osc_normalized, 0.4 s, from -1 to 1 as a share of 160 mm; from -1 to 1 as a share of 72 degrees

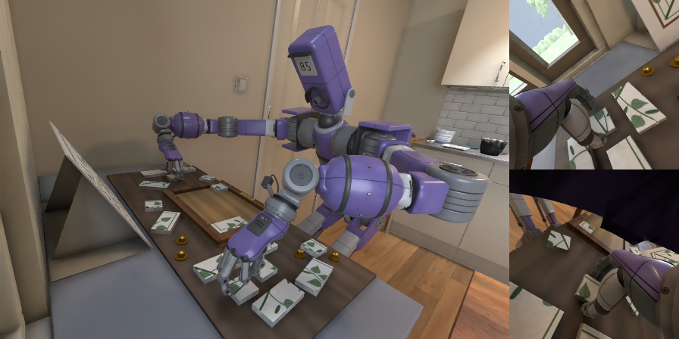R 575 -360 25, 0 0 -100, -15 99 0, 56, tips 15 11 125, 24 82 125, 6 82 125, -10 40 66. L 619 284 43, 0 0 -100, -99 -15 0, 56, tips 15 -11 124, 24 -82 126, 6 -83 125, -10 -40 66. Base. Camera 838 597 383, -54 -79 -30, -84 54 11

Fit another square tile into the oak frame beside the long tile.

[0.000, 0.000, 0.002, 0.000, 0.002, -0.002, 0.09, 0.000, 0.050, 0.000, 0.000, -0.054, 0.000, 0.001, -0.054, 0.000, 0.000, 0.000, 0.000, 0.000, 0.000, 0.000, 0.000, 0.000, 0.000, -0.17, 0.000, 0.000, 0.000, 0.000, 0.000, 0.000, 0.000, 0.000, 0.000, 0.000, 0.000, 0.000, 0.000, 0.000, 0.000]
